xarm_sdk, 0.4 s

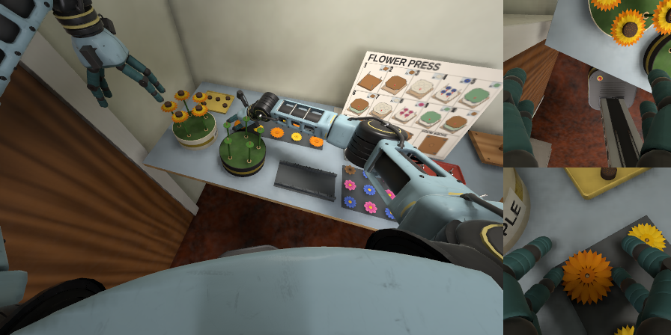R 665 -32 31, 56 39 -73, 57 -82 0, 66, tips 19 -41 131, 19 41 131, -19 34 132, -19 -33 132. L 530 233 280, 0 0 -100, 0 -100 0, 112, tips 19 66 131, 19 -66 131, -19 -66 131, -19 66 131. Base. Camera 121 -9 551, 50 -7 -86, -14 -99 0
right.set_servo_cartesian([665.2, -32.0, 30.9, 180.0, -43.5, 35.0])
right.set_gripper_position(499)
right.move_thumb(18.7, -41.1, 130.8)
right.move_index(18.6, 40.6, 131.3)
right.move_middle(-18.6, 33.8, 131.6)
right.move_ring(-18.6, -33.5, 131.7)
left.set_servo_cartesian([530.3, 233.1, 279.8, 180.0, 0.1, 0.0])
left.set_gripper_position(850)
left.move_thumb(18.6, 66.1, 131.0)
left.move_index(18.6, -66.1, 131.0)
left.move_middle(-18.6, -66.1, 131.0)
left.move_ring(-18.6, 66.1, 131.0)
base.move(0.0, 0.0, 0.0)

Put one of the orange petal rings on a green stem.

right.set_servo_cartesian([664.4, -31.3, 48.4, 180.0, -43.5, 35.0])
right.set_gripper_position(501)
right.move_thumb(18.7, -41.3, 130.9)
right.move_index(18.6, 40.9, 131.3)
right.move_middle(-18.6, 26.5, 131.0)
right.move_ring(-18.6, -25.8, 130.4)
